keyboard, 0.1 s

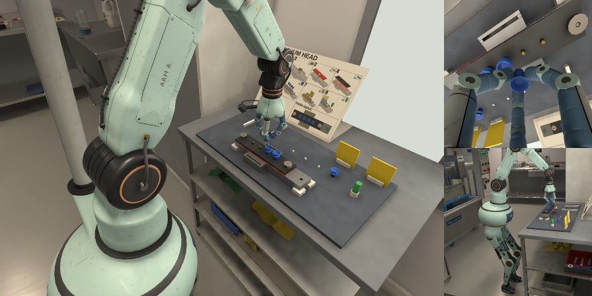R 144 480 677, 1 100 2, 37 -2 93, 18, tips 0 -15 145, 16 9 146, -16 9 146. Base. Camera 597, -1 62 79, 100 2 0

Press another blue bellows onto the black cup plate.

> a5 f6 w1 x15
